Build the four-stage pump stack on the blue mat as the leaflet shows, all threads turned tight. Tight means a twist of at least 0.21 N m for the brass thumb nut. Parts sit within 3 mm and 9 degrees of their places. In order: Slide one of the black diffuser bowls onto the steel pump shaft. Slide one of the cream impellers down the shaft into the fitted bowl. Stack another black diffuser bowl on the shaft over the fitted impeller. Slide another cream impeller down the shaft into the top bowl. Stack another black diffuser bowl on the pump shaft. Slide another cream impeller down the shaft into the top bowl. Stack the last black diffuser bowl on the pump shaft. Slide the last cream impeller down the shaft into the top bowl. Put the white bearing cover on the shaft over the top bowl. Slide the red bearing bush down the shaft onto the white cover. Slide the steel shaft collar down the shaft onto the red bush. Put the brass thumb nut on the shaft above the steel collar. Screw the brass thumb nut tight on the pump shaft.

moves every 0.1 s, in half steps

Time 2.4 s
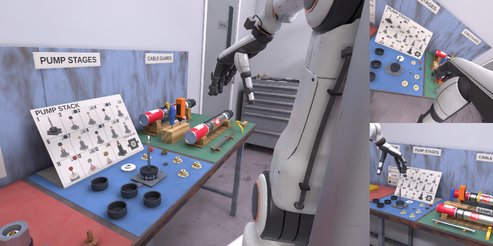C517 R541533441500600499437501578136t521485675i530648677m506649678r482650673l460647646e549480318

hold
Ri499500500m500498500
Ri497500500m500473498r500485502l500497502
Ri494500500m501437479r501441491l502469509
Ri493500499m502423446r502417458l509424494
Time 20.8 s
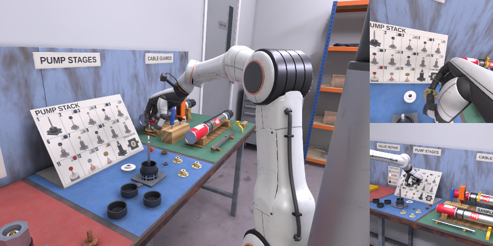C517 R470574469469593480442498581003t525549655i526583657m509563592r486559582l469558575e546509361

R509464417496486498500
R506480420498490499500
R502494427498494499500
R501502446
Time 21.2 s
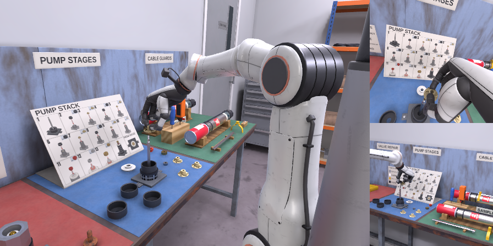C517 R471570453470593479437498578003t525549654i526583657m509563592r486560582l469559574e551507348

R500506465
R500506485
Rt501503499
Rt501502499i500498499m500500501r500500501l501499501
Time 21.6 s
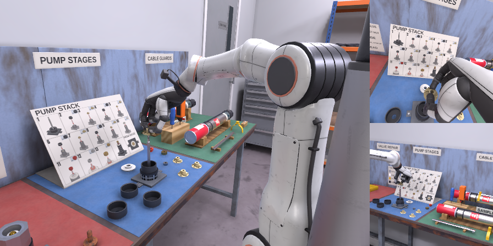C517 R471571450471593478437499578003t525549654i526583657m509563592r486560582l469559575e552507345

Rm500500503r500499502l501499502
Rt500502499r500499503
R501502498m500500503l500499502
R501504498500498500500
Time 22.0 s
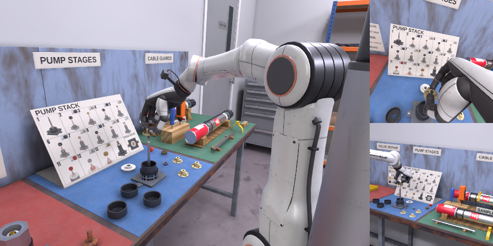C517 R471572450471593477437499577003t525549654i525584657m509563595r486559585l469557577e552507345

R501510498
R500518500
R500524500
R501524498
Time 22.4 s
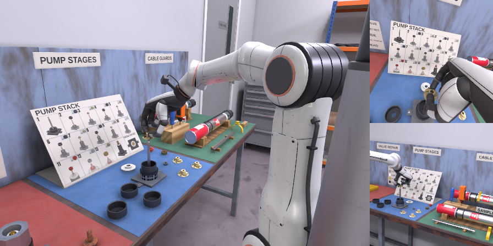C517 R470575450471593477436499577003t525549654i525584657m509563596r486559585l469557577e551507346

R501524498
R501526498
R502532501
R502540501
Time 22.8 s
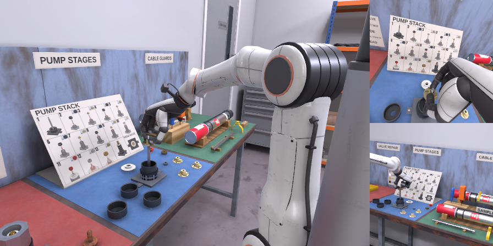C517 R471581450471593477436499577003t525549654i525584657m509563596r486559585l469557577e551507347

R501550498
R501558498
R502562501
R502564501
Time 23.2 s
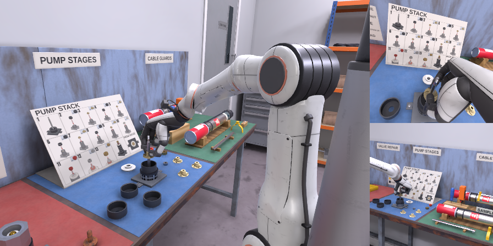C517 R470596450471593477436499577003t525549654i525584657m509563596r486559585l469557577e550507349

R503556499t500503499
R503542499i500496498m500500499l501500499
R503522499t501504499m500500498r500501498l501501499
R501510498l501501498
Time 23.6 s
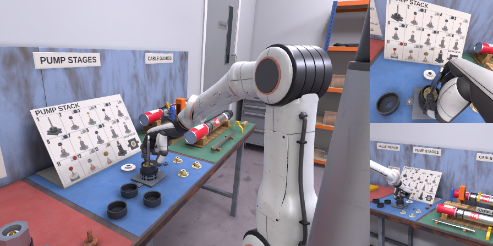C517 R471604449471593477436499577003t525549654i525584657m509563595r486559585l469557577e549508352

Rt500503499i500497499
Rt500502499m500500501r500500501l501500500
R502498501l500499502
Rm500500502
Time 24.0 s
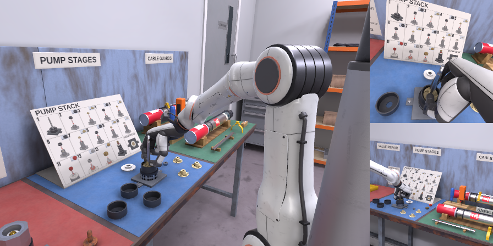C517 R471604449471593477436499577003t525549655i525584657m509563595r486559584l470558576e549508352

Rt500502499i500498499
Rt500501500i500499500m500500499l501501499
Rt500499500i500501500m500500499r500500499
Ri500501500
R501498498t500498500i500502500
Rt500497500i500503500
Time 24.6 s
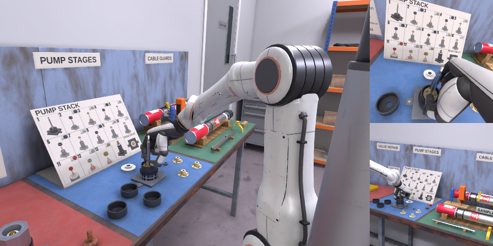C517 R471604450471593477436499577005t525547655i525585657m509563595r486559584l470558576e549508352

Rt500496500i499504500
Rm500499504r500499503l500499502
Rm500499507r499500504l501497504
Ri500501499m500500507r499500504
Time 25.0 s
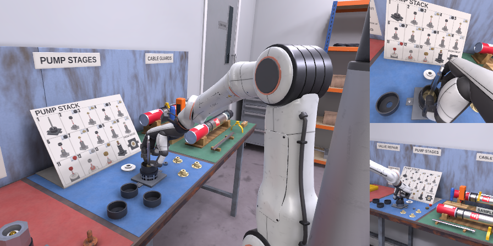C517 R471604449471593477436499577010t525544655i525589657m509561598r486559587l470557578e549508352

R502498501i500502499m500500503r500500503l501499503
R502488501t499492500i499507499m500500503r500500503l500500503
R504472502t498487500i498512500m500500503r500500503
R510450508t494485510i497515511r500500503l500500502
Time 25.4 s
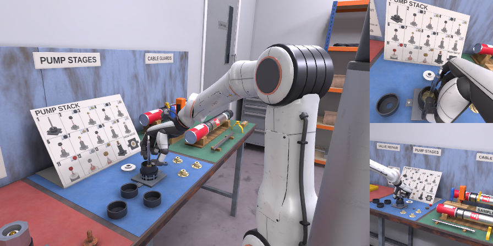C517 R471601450471593477436499577021t524537655i524596656m509561604r486559591l470555582e549507352

R514432513500498500500t496487517i498513517r500499502l500500502
R514414513500494500500t497491515m499500501r500499502
R514408508500490500500t500496507i500503506
R506414496498490499500t501498502m500500501r500499501
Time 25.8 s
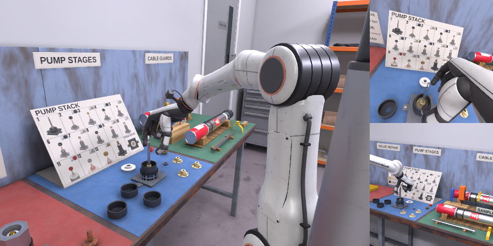C517 R474584452472593477433499575042t520523672i522610673m508562605r486558593l469555584e550507350

R495424481498490499500t500499501
R482440460500488500500t501497501
R474452443500486500500t501502499
R467470430498486499500t501502499
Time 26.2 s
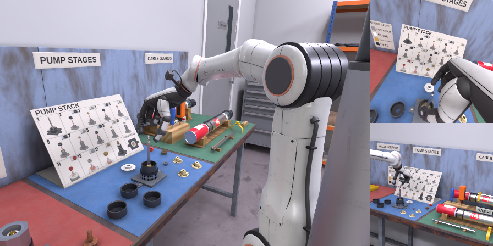C517 R471570445474593474427499569043t521522673i522610674m509562606r486557594l469555584e552507345

R465490422497484501500t501501500
R465514414497482501500
R467534412500482500500t500499500
R472550417500484500500t499500500
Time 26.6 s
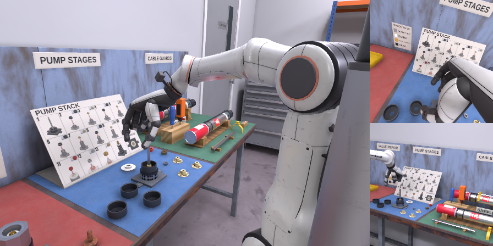C517 R464571429478593471420500561042t522522673i522610674m509562606r486557594l469555584e555507338

R479560422497484501500
R483570428497484501500
R485574433497486501500
R486578435497488501500
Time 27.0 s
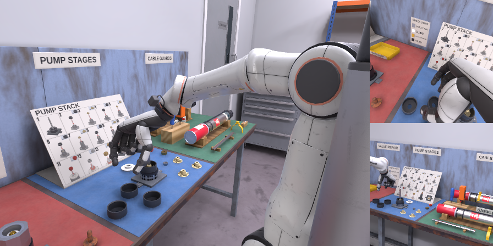C517 R459587410482593468413500549042t521523673i522610674m509562606r486557594l469555584e558507334

R488578441500490500500
R491574449500494500500t499500500
R494568458
R496550474499498502500
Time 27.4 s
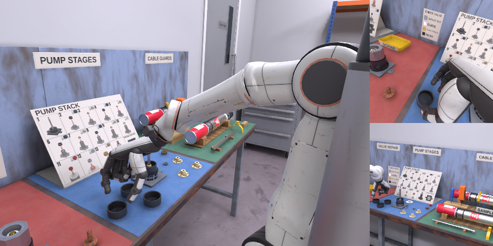C517 R456604398484593467411500545042t520523673i522610674m509562606r486557594l469555584e559507334

R497534486
R498516495
R501504498500502500500
hold
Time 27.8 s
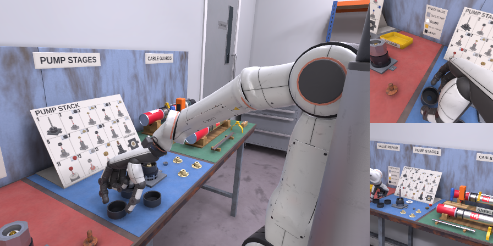C517 R456609396484593466410500544042t520523673i522610674m509562606r486557594l469555584e558507335

R502498501
hold
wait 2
R499500502
hold
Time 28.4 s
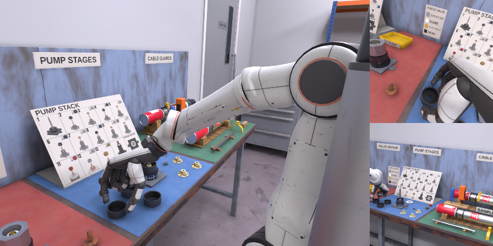C517 R456609396483593467410500544042t520523673i522610674m509562606r486557594l469555584e558507335

hold
hold
R500504500
R499510502t502500499i500498496
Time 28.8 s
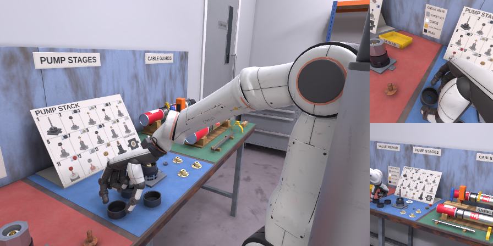C517 R455609397484593467410500544042t520523673i522610673m509562606r486557594l469555584e558507336

R499516502t502501497i500499498
R499518502t501503500i500496498m500500499r500500499
R499514502t500500499i500500499m499500500r499500500
R500508500t500502495i500498495r500500501
